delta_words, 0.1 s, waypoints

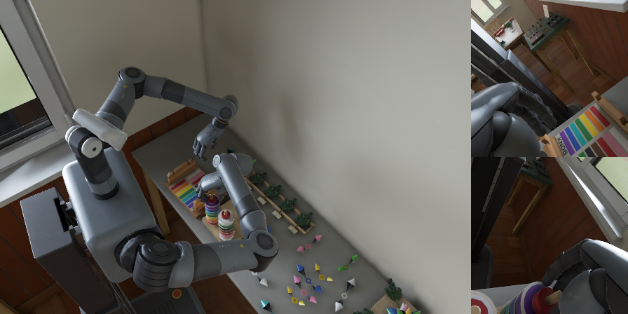R -96 1283 823, 1 100 0, -100 1 7, 39, tips 16 19 124, 26 75 125, 6 75 125, -15 75 121. L -123 1240 1022, 0 100 0, 78 0 62, 44, tips 16 -17 123, 26 -77 124, 6 -77 125, -15 -77 121. Camera 1479, 0 78 62, 100 1 0

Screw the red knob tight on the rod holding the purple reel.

R left 1 ccw 19 tipleft 1 close 1t500500500i500499500m500500500r500499500 L right 0 cw 1 close 1t500500500i500501500m500500500r500500500
